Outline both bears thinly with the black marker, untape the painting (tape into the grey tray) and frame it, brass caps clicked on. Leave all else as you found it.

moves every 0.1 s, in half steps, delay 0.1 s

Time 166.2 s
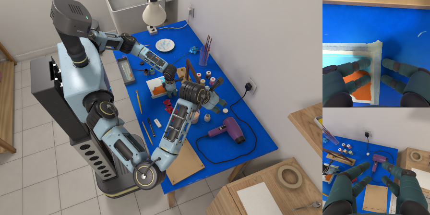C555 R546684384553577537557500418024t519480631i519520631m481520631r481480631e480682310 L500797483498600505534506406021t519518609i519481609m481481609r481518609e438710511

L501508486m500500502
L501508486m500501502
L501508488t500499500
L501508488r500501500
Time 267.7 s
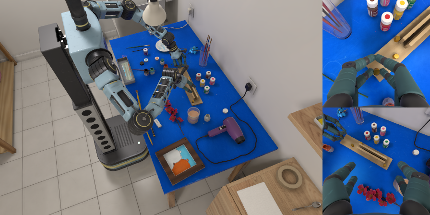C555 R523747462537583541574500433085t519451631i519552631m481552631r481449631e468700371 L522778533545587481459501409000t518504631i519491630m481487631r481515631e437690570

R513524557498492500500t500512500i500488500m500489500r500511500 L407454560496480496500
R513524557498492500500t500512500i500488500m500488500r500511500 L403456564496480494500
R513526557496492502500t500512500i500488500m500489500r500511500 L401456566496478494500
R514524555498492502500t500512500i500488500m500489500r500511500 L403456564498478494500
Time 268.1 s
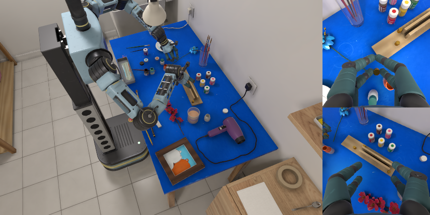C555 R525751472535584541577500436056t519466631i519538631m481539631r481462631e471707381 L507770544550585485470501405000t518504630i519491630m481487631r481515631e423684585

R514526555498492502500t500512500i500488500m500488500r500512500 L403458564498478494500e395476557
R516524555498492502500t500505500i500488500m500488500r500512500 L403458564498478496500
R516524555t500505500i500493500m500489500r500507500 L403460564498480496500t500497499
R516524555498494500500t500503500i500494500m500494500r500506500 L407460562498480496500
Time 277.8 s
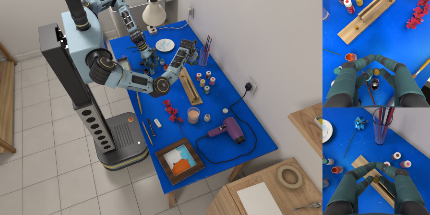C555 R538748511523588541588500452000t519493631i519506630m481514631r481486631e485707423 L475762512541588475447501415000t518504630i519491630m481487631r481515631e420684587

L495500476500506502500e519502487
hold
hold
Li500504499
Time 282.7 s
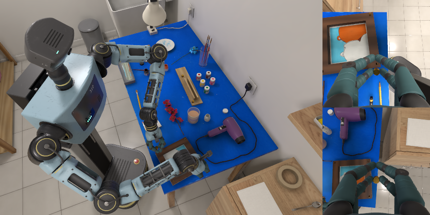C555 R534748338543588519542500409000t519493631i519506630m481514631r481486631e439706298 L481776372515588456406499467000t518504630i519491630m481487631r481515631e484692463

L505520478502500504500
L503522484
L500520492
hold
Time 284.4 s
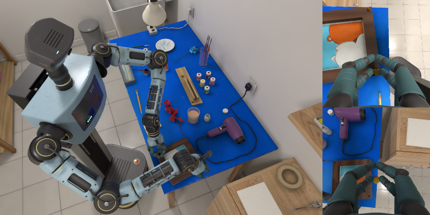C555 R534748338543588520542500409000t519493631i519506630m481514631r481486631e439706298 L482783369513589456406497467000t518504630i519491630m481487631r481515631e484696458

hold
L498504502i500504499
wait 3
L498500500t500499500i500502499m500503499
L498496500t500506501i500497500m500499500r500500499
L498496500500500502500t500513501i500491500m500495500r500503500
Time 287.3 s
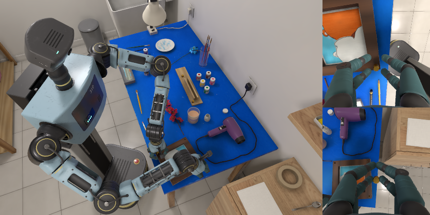C555 R534748338543588520542500409000t519493631i519506630m481514631r481486631e439706298 L482780368503599490406500466017t518516631i519483631m481482631r481517631e488689440

Lt500495500i500504500m500504500r500495500
Lt500495500i500504500m500504500r500495500
Lt500495500i500504500m500504500r500495500
Lt500495500i500504500m500504500r500495500
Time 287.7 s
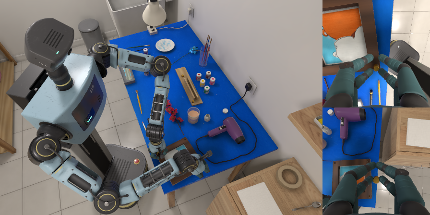C555 R534748338543588520542500409000t519493631i519506630m481514631r481486631e439706298 L482781368503599490406500466007t518510631i519487631m481487631r481511631e488689440

Lt500495500i500504500m500504500r500495500
Lt500495500i500504500m500504500r500495500
Li500504500m500504500r500496500
Li500504500m500504500r500497500
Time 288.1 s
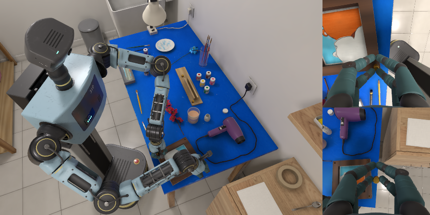C555 R534748338543588520542500409000t519493631i519506630m481514631r481486631e439706298 L482780368503599490406500466000t518505631i519491631m481491631r481506631e488689440

L498502500i500505500m500504500
L498506500i500503500m500503500r500499500
Lt500495498i500506497m500505498r500494497
Lr500493497
hold
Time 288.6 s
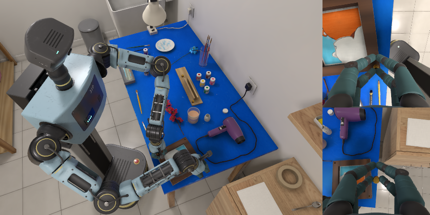C555 R534748338543588520542500409000t519493631i519506630m481514631r481486631e439706298 L482781368503599490406500466000t518505631i519493632m481492631r481505631e488689439

hold
hold
L500506502t500497498i500505498
L500510502
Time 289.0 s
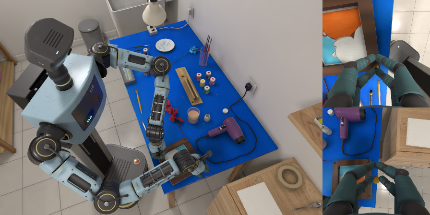C555 R534748338543588520542500409000t519493631i519506630m481514631r481486631e439706298 L482781368503599490406500466000t518505631i519492631m481492631r481505631e488689439

L500516502r500495498
L498520502
L500522502m500505498
L502524502r500497500
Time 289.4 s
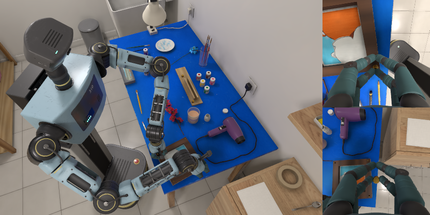C555 R533748338543588520542500409000t519493631i519506630m481514631r481486631e439706298 L482782368503600491406500466000t518505631i519492631m481491631r481503629e488690439

L502526502i500504498r500498500
Lm500505498
L502526504r500498500
hold
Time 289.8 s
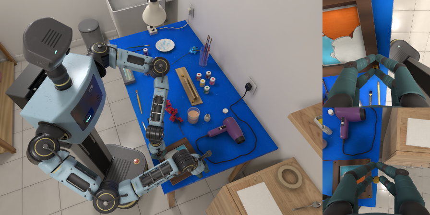C555 R533748338543588520542500409000t519493631i519506630m481514631r481486631e440706299 L482782367503600491406500466000t518505631i519492631m481490630r481503629e487690438

L502526504
Lm500505499
L502526504t500498499
Lr500499501
Li500504498
Lm500504499
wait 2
R468524497500508500500 L502506504494500498500t500499499i500503498m500503499r500500501
R436546491500516500500 L498486506490502498500t500506500i500496500m500497501r500507503
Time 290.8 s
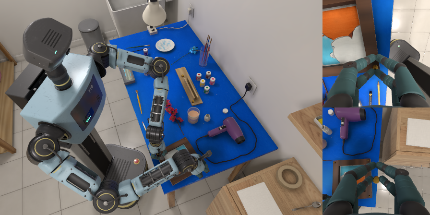C555 R533748338543588519541500409000t519493631i519506630m481514631r481486631e439707298 L482782367503600492406500466000t518505631i519492630m481490630r481503628e487690438

R409566486500522500500 L491462514484502495500t500514500i500488500m500489501r500517503
R396568487500522500500 L481442521476502493500t500517501i500485501m500486502r500520503
R392568487500522502500 L468442535468504489500m500489501r500515501
R392568489500522502500 L462456544463504486500t500506500e491484604
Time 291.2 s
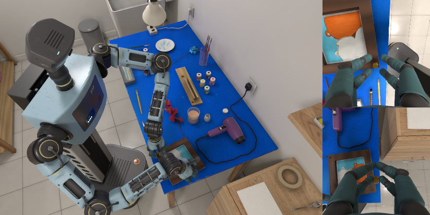C555 R518759335545588514530500405000t519493631i519506630m481514631r481486631e425715291 L480775370507598480405500468025t518521631i519480631m481479631r481520631e488687448

R404568490500522502500 L458472548459504486500i500498500m500498500
R418566490500518502500 L458480548456504488500r500501500
R438560491500514502500e452514488 L458486544460504488500m500501500r500499500
R456554494500510500500e468510495 L464488538466504490500t500499500
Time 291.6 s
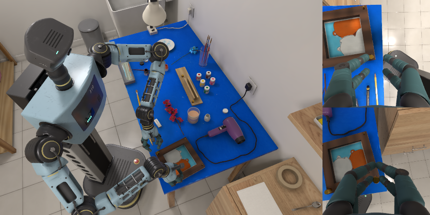C555 R504770334546588509519500402000t519493631i519506630m481514631r481486631e414719287 L474771377513590458405500470029t518523631i519477631m481477631r481523631e484688466

R474536497 L475492527478504493500
L485496515i500501500r500499500
R496506500
R498502500 L498500500498500500500
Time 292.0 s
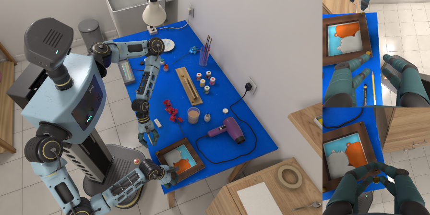C555 R501775333547588508516500401000t519493631i519506630m481514631r481486631e411720287 L470770380515585450404500472028t518522631i519478631m481478631r481522631e480690474

hold
hold
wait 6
R500500502
hold
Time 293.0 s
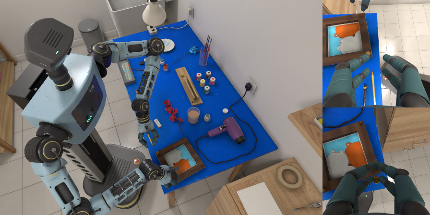C555 R501775333547588508517500401000t519493631i519506630m481514631r481486631e411720287 L471770380515585449404500471027t518522631i519478631m481478631r481522631e480690475

hold
hold
hold
R506506500500500502500
R516512503
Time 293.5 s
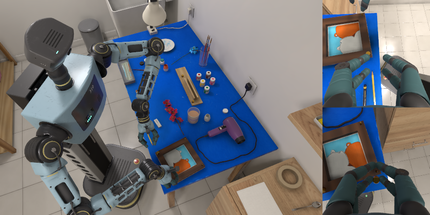C555 R501775333546588508517500401000t519493631i519506630m481514631r481486631e411720287 L471770380515585449404500471027t518522631i519478631m481478631r481522631e480690475

R522518503
R524520505500500502500
R516520503
R510518502
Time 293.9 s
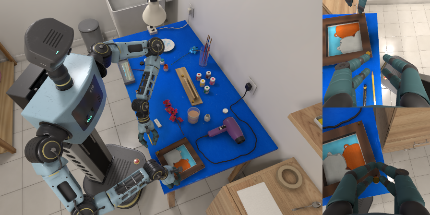C555 R505779334545589508517500401000t519493631i519506630m481514631r481486631e415721290 L471770380515585449404500471027t518522631i519478631m481478631r481522631e480690475

R504512500
R500506500
hold
hold
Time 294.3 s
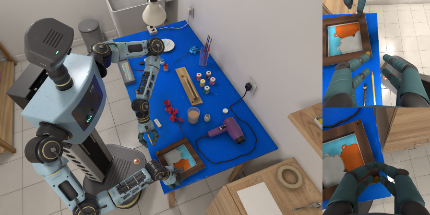C555 R505780334545589508517500401000t519493631i519506630m481514631r481486631e415722291 L471770380515585449404500471027t518522631i519478631m481478631r481522631e479690475

hold
R498500500
R498504500
R498506500
hold
R498504500
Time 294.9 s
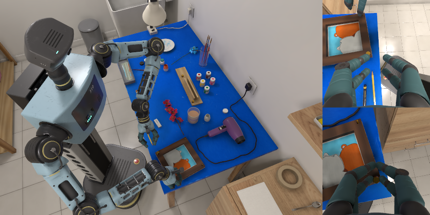C555 R505781334545589508517500401000t519493631i519506630m481514631r481486631e415722291 L471770380515585449404500471027t518522631i519478631m481478631r481522631e479690475

hold
R498504500
hold
R498502500
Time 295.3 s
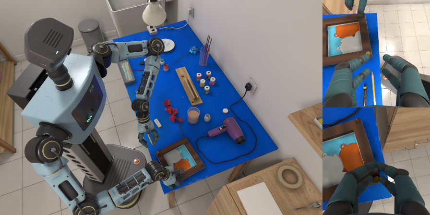C555 R505782334545589508517500401000t519493631i519506630m481514631r481486631e415722291 L471770380515585449404500471027t518522631i519478631m481478631r481522631e479690475

hold
R498502502
hold
hold
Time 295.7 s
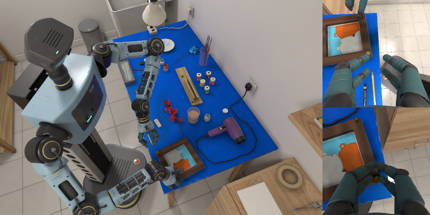C555 R505782334545589508517500401000t519493631i519506630m481514631r481486631e415722292 L471770380515585449404500471027t518522631i519478631m481478631r481522631e479690475

hold
hold
Rt500498500i500501500m500497499r500503499
Rt500492501i500508501m500502500r500498500
Rt500488500i500512501m500505500r500495500
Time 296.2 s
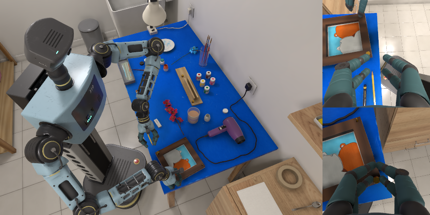C555 R505782334545589508517500401000t519492631i519507630m481515631r481486631e415722292 L471770380515585449404500471027t518522631i519478631m481478631r481522631e479690475

Rt500490500i500512501m500505500r500494500
R498498500
Rr500498500
hold
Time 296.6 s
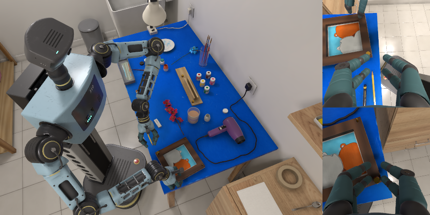C555 R505782334545589508517500401022t519481631i519519631m481519631r481481631e415722292 L471770380515585449404500471027t518522631i519478631m481478631r481522631e479690475

R498498500
hold
R500498500500500502500
R502494500497500514500
R504488500495500526500
R506482502492500536500
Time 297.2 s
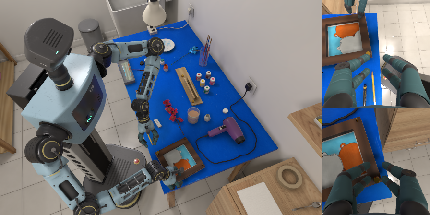C555 R506782334542591507516500401023t519480631i519520632m481520631r481480631e418721293 L471770380515585449404500471027t518522631i519478631m481478631r481522631e479690475

R508482502492500542500
R506488502492500544500
R504494502492500542500
R502498502495500530500
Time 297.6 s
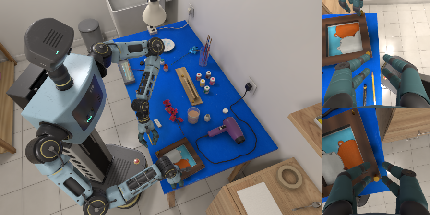C555 R506780334520598503516500401023t519480631i519520632m481520631r481480631e429718299 L471770380515585449404500471027t518522631i519478631m481478631r481522631e480690475

hold
hold
hold
hold
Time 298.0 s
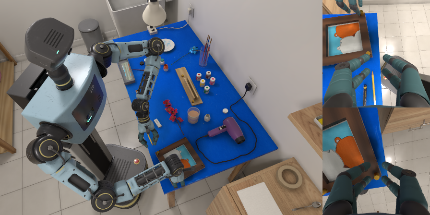C555 R507780334510600501516500401023t519480631i519520632m481520631r481480631e432717301 L471770380515585449404500471027t518522631i519478631m481478631r481522631e479690475

R498498500
R496500500
hold
R494502498t500505500i500494500m500494500r500505500
hold
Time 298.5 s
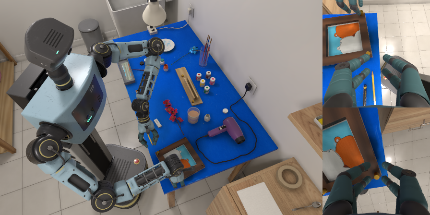C555 R506780334510599501516500401021t519481631i519519632m481519631r481481631e431717301 L471770380515585449404500471027t518522631i519478631m481478631r481522631e479690475

Ri500494500r500505500
Rt500505500i500494500m500494500r500505500
Rt500505500i500494500m500494500r500505500
Ri500494500m500494500r500505500
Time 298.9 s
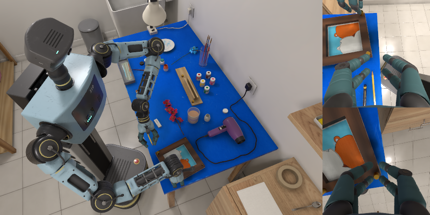C555 R506780334510599501516500401007t519488631i519512632m481512631r481487631e431717301 L471770380515585449404500471027t518522631i519478631m481478631r481522631e479690475

Rt500505500i500494500m500494500r500505500
Rt500505500i500494500m500494500r500505500
Rt500505500r500505500
Rt500501500i500497499m500498499r500501500
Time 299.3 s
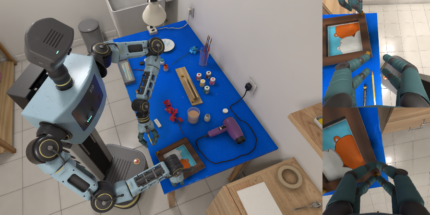C555 R506780334510599501516500401000t519493631i519506632m481506632r481492631e431717301 L471770380515585449404500471027t518522631i519478631m481478631r481522631e479690475

R498500500t500504498i500492496m500493497r500506497
R498504500t500504498r500506497
Ri500493497
hold
hold
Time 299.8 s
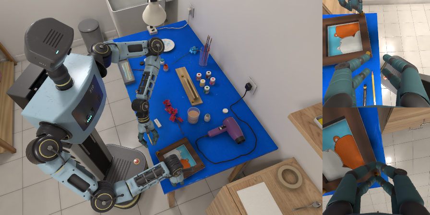C555 R506781334510599501516500401000t519493631i519505631m481505631r481493631e431717301 L471770380515585449404500471027t518522631i519478631m481478631r481522631e479690475

R498506502i500494497
R498512502t500503499r500505498
R498516500
R498522500i500495497m500495498
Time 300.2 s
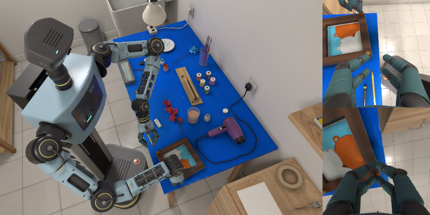C555 R506781334510600501516499401000t519493631i519505631m481505631r481493631e432717302 L470770380515585449404500471027t518522631i519478631m481478631r481522631e480690474

R498524500
R498526500
R498526500i500495498r500504499
R498526500m500495499
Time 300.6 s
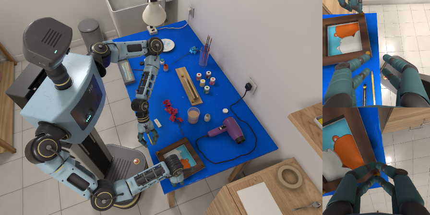C555 R506781334509600501516499401000t519493631i519506631m481506630r481493630e432717302 L470770380515585449404500471027t518522631i519478631m481478631r481522631e480690474

R498528500t500502499
hold
Rr500503499
R498530500m500495499
R498530500502500496500m500496499
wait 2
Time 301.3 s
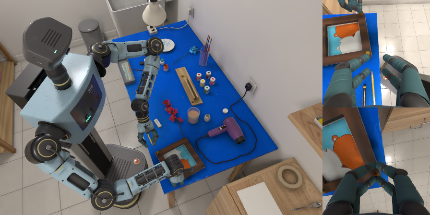C555 R506781334509600501517499401000t519493631i519506631m481506629r481493629e432717303 L470770380515585449404500471027t518522631i519478631m481478631r481522631e480690474

hold
R496512498500500498500t500500499i500498498m500498500r500501500 L533488479498488498500
R496492496t500493500i500506500m500506502r500494502 L566474459496476496500e515496473
R495468486500498500500t500486500i500515500m500515502r500486502 L593464442494468496500e522494461
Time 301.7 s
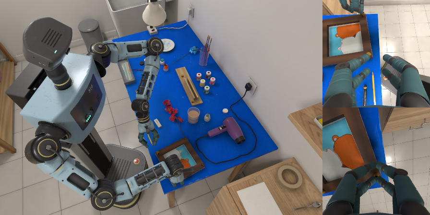C555 R506781334509600501517499401000t519491631i519506631m481506629r481493629e432717302 L475768378518584449406500466027t518522631i519478631m481478631r481522631e480690473

R491444472t500485500i500517500m500518502r500483502 L597458436492464494500e524492453
R486426451500498502500t500490500i500513500 L593458438492464494500
R483422433500498504500t500496500i500506500m500507500r500494500 L593456438492464494500
R482426415500498506500m500502500 L597458436492464494500
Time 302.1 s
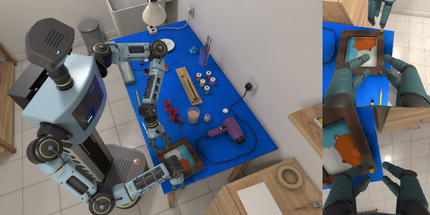C555 R505771327508600501518499402029t519477631i519522631m481523631r481477631e430715296 L491762368531582451414501448027t518522631i519478631m481478631r481522631e484689465

R482430405500498508500t500501500 L599458436492462494500e510520444
R480432401m500499500r500501500 L601460436490462492500e507526442
R478432401500498506500 L597460438490462492500e503532440
R478432403500498506500 L595460440492464492500e503526434
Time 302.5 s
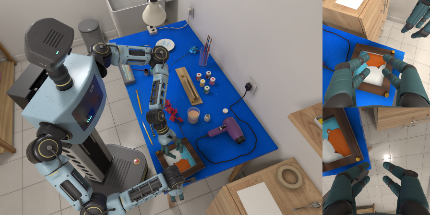C555 R502760312505600501519500402028t519478631i519522631m481523631r481478631e426710287 L508755357543578455427501431027t518522631i519478631m481478631r481522631e486692456

R480434405500498506500i500499500m500499500r500501500 L591460442492464494500
R482440415498498506500 L584464446492468494500e497524430
R485450427498498506500 L574470455494472494500e495522436
R490466454 L547480470496482496500
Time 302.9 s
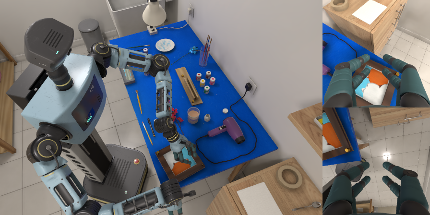C555 R499750297502600500520500402027t519478631i519521631m481522631r481478631e423705280 L523749348553576462441500419027t518522631i519478631m481478631r481522631e486695444

R493480478 L525488487
hold
hold
hold
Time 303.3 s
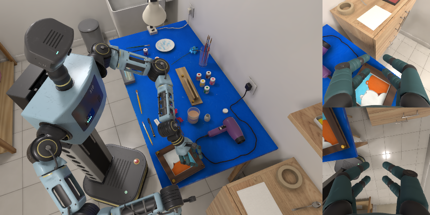C555 R498748294501600500520500402027t519478631i519521631m481522631r481478631e423703279 L526748346555575463445500417027t518522631i519478631m481478631r481522631e485696442

R500500502
hold
hold
L498500502
hold
L498500504
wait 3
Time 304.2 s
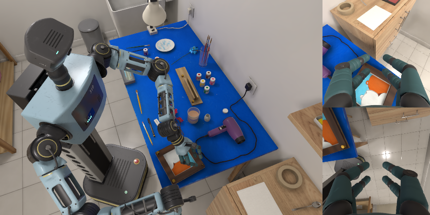C555 R498748294501600500520500402027t519478631i519521631m481522631r481478631e423703279 L526748346555575463444500417027t518522631i519478631m481478631r481522631e485696442

hold
B500506506
B500516516
R498498508 B501528529
B501538540
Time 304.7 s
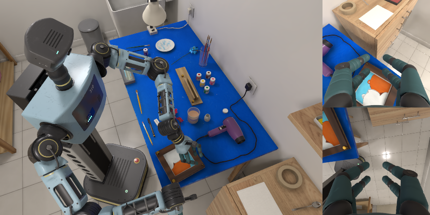C555 R502748299501600501523501403027t519478631i519521631m481522631r481478631e429703286 L528748353557575465447501415027t518522631i519478631m481478631r481522631e485696452

R501496512 B500548551
B499556559
B499563566
B499567570
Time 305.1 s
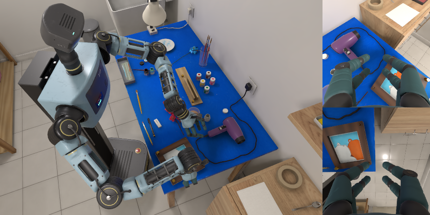C555 R520748339501600500538500407027t519478631i519521631m481522631r481478631e451703316 L538748396561575474460500408027t518522631i519478631m481478631r481522631e479696488

B498569573
B498570573
B498568572
B499564568
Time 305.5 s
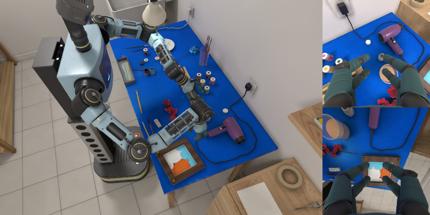C555 R534748396500600500556500417027t519478631i519521631m481522631r481478631e471703358 L540748455565575487480500402027t518522631i519478631m481478631r481522631e463696533

B499559562
B500552554
B500542544
B500531534
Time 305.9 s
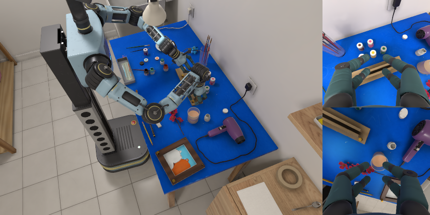C555 R536748444501600500570500428027t519478631i519521631m481522631r481478631e481703393 L531748503567575498497500400027t518522631i519478631m481478631r481522631e444696564

B500521522
B500510510
hold
hold
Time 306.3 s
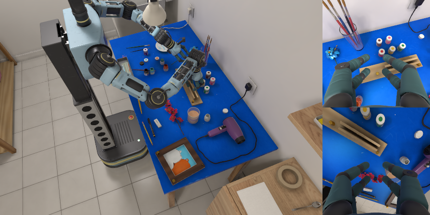C555 R534748459501600500573500432027t519478631i519521631m481522631r481478631e482703402 L527748518567575502503500400027t518522631i519478631m481478631r481522631e439696571

hold
hold
hold
hold
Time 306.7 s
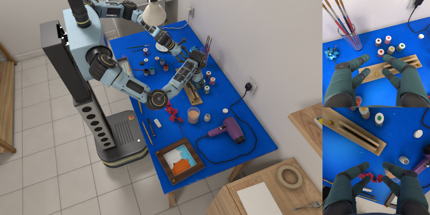C555 R535748458500600501573500432027t519478631i519521631m481522631r481478631e482703402 L527748517567575502503500400027t518522631i519478631m481478631r481522631e439696571

hold
hold
R496536498 L496534496
R494574496 L494568496e487548479
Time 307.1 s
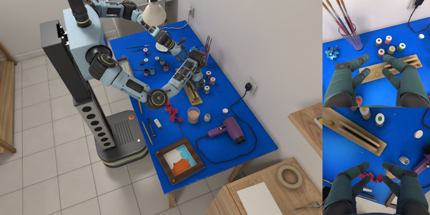C555 R535748458501600501573500432027t519478631i519521631m481522631r481478631e482704402 L527748517567575502503500400027t518522631i519478631m481478631r481522631e439697571

R492604494 L494596494e481566469
R494610492500502500500 L494600494e476574463
R494604494 L494592494
R494592496500502500500 L492584496500500498500e480554465
